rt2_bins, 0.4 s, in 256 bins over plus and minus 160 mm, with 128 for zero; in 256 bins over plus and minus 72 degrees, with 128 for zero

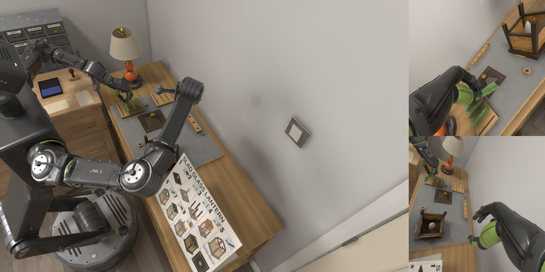R 523 -261 432, 0 1 -100, 65 76 0, 41, tips 15 19 124, 24 75 126, 6 75 125, -10 41 66, -22 39 59. L 448 154 197, 5 -2 -100, -86 51 -5, 0, tips 15 -41 124, 23 -53 126, 5 -54 125, -10 -41 58, -20 -38 54. Base. Camera 101 -791 1130, 44 43 -78, 77 -64 8

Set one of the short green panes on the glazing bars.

0 128 128 128 128 128 128 145 128 128 128 128 128 128 128 128 128 128 128 128 128 128 128 127 48 152 128 129 94 255 128 128 128 128 128 128 128 128 128 128 128 128 128 128 128 128 128 128
